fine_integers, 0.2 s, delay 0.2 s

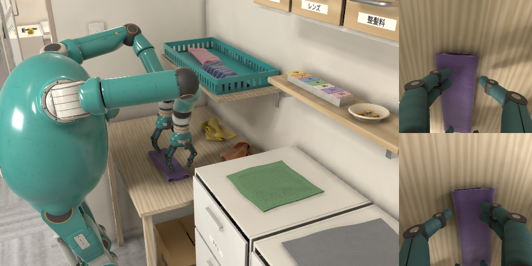R 399 -69 45, -7 1 -100, -100 1 7, 50, tips 0 -34 145, 12 33 147, -12 33 147. L 396 98 45, -8 -2 -100, 100 0 -8, 49, tips 0 34 146, 12 -33 147, -12 -33 147. Base. Camera -68 -1414 868, 34 83 -43, 92 -39 -3
39918,-6880,4450,21826,-21948,-868,4951,0,-3373,14540,1152,3288,14660,-1151,3287,14657,39602,9826,4485,-21841,-21936,1114,4947,0,3361,14566,1152,-3301,14680,-1151,-3291,14692,0,0,0

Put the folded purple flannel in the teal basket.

40066,-6712,2402,21561,-21728,-1420,5004,0,-3386,14545,1151,3318,14662,-1151,3317,14659,39539,9922,2420,-21630,-21722,1552,5005,0,3393,14571,1151,-3332,14682,-1152,-3322,14694,-18,-6,0
